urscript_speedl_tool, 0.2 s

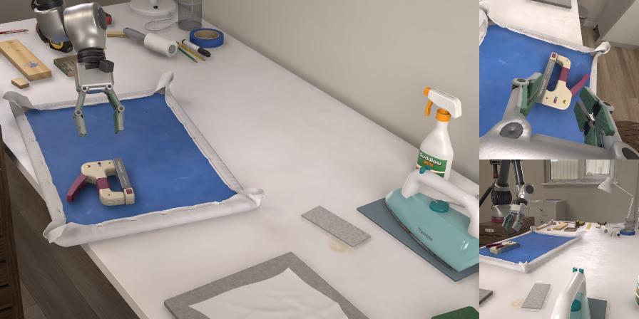R -277 862 1592, 18 80 -57, -94 -2 -33, 70. Camera 998, 2 51 86, 100 -4 0

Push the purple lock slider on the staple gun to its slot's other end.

speedl(in_tool([-0.003, 0.003, 0.039, 0.00, 0.02, 0.09]), a=5)
rq_move(97)
